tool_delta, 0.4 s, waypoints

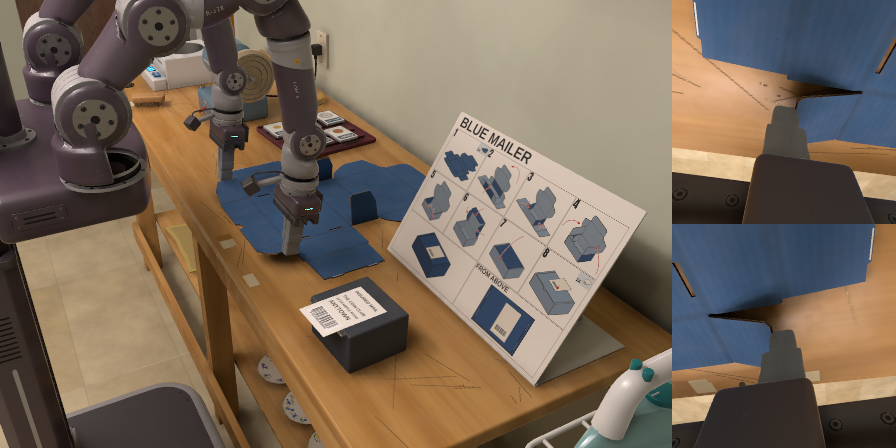R -83 684 1046, -13 99 -4, 47 3 -88, 0. L -251 687 1354, -11 99 -9, 48 -3 -88, 0. Base. Camera 724, 0 52 86, 100 0 0

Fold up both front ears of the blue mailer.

R496490485523500497501 L499510482476501503501 B501500500
